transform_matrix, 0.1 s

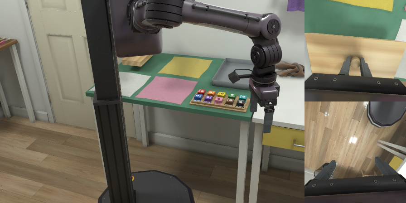R 385 -477 266, 0 0 -100, 0 100 0, 110. L 52 653 88, 0 0 -100, -46 -89 0, 25. Base. Camera 32 -1375 862, 3 87 -49, 99 -7 -7
right matrix: -1.000 0.001 -0.002 0.385 0.001 1.000 0.000 -0.477 0.002 0.000 -1.000 0.266; gripper: 0.110
left matrix: 0.890 -0.456 0.003 0.052 -0.456 -0.890 0.001 0.653 0.002 -0.003 -1.000 0.088; gripper: 0.025
base: 0.000 0.000 0.000

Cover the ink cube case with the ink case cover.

right matrix: -1.000 0.001 -0.001 0.386 0.001 1.000 0.001 -0.478 0.001 0.001 -1.000 0.265
left matrix: 0.869 -0.494 0.002 0.066 -0.494 -0.869 0.001 0.640 0.001 -0.002 -1.000 0.101; gripper: 0.001
